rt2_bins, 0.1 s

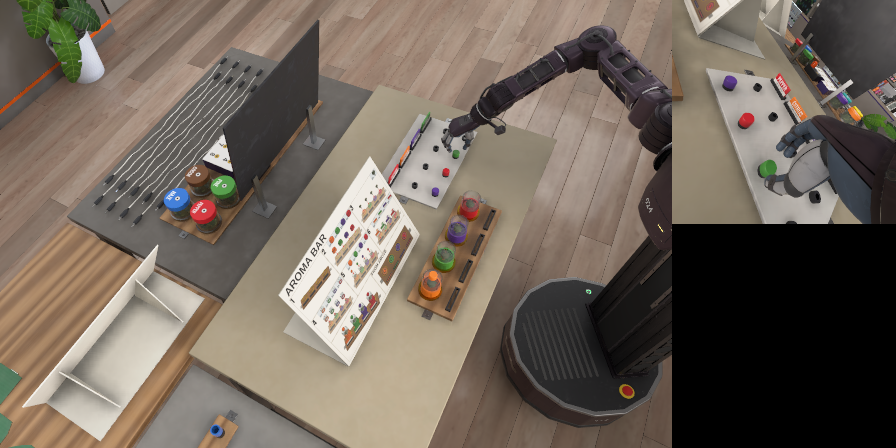R 457 -418 52, 0 0 -100, 100 -5 0, 32, tips 13 17 105, 20 61 106, 5 61 105, -9 34 56, -18 32 51. Base. Camera 798 572 1201, 3 -55 -83, -99 7 -8

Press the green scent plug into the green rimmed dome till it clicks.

0 128 128 124 128 128 128 201 128 128 128 128 128 128 128 128 128 128 128 128 128 128 128 128 128 128
